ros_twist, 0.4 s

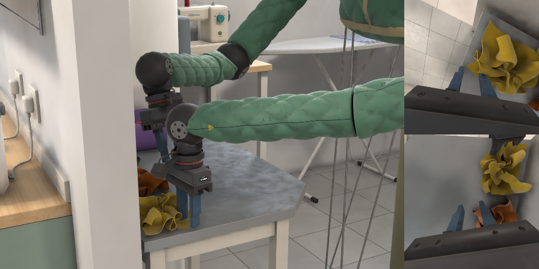R 737 153 101, -13 24 -96, 88 47 0, 35. L 746 335 21, 0 -1 -100, 34 -94 1, 35. Base. Camera 1019 1442 560, -25 -92 -30, -96 27 -2

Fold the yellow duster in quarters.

right_twist: {linear: {x: 0.000, y: 0.000, z: 0.000}, angular: {x: 0.00, y: 0.00, z: 0.00}}
right_gripper: {position: 0.035}
left_twist: {linear: {x: 0.010, y: 0.001, z: -0.023}, angular: {x: 0.01, y: 0.02, z: 0.00}}
left_gripper: {position: 0.035}
cmd_vel: {linear: {x: 0.000, y: 0.000}, angular: {z: 0.000}}
